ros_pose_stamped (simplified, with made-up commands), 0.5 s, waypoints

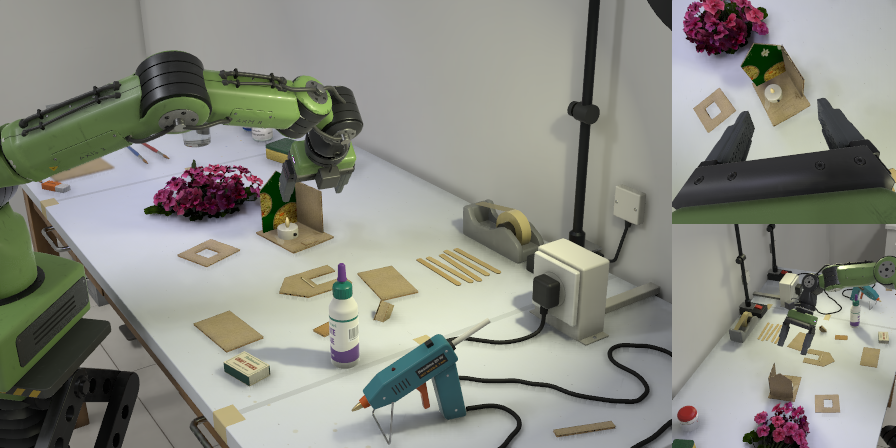R 375 -385 120, 55 37 -75, 55 -83 0, 81. Camera -997 -800 686, 88 24 -41, 25 -97 -4
pose: {position: {x: 0.3750, y: -0.3853, z: 0.1204}, orientation: {x: -0.895, y: -0.269, z: -0.340, w: 0.102}}
gripper: {position: 0.0814}

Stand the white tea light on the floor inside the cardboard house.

pose: {position: {x: 0.3733, y: -0.3870, z: 0.1200}, orientation: {x: -0.895, y: -0.269, z: -0.340, w: 0.103}}
gripper: {position: 0.0940}
